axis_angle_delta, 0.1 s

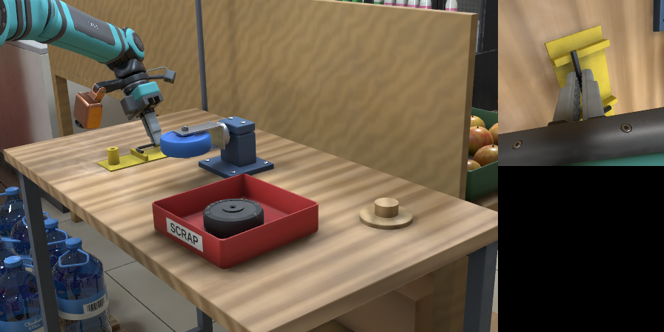R 456 518 26, 24 -44 -86, 33 -80 50, 5. Camera 330 -959 481, 21 92 -34, 97 -23 -4

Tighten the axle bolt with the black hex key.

position: 0.0 0.0 0.0; rotation: -0.14 0.12 0.98 0.5; gripper: 2.0
